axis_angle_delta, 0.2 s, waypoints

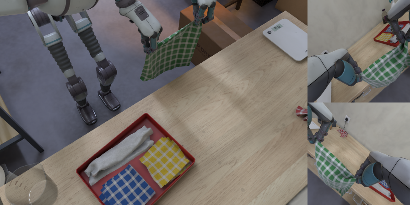R 532 124 1077, 0 0 -100, 98 18 0, 0, tips 19 52 153, 30 63 155, 7 62 153. L 535 353 1078, 1 0 -100, -99 17 -1, 0, tips 20 -49 153, 30 -63 155, 5 -60 153. Base. Camera 1067 -233 1790, -41 29 -87, 58 81 0

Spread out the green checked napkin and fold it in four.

right position: -0.3 -0.1 -3.7; thumb: 0.7 3.5 -1.6; index: -0.1 -2.3 -1.1; middle: 0.0 -0.8 -0.4
left position: -0.2 0.0 -3.7; rotation: -0.66 -0.75 0.00 0.1; thumb: 0.6 -3.5 -1.6; index: -0.2 2.5 -1.2; middle: 0.1 0.9 -0.5
base: 0.0 0.0 0.0
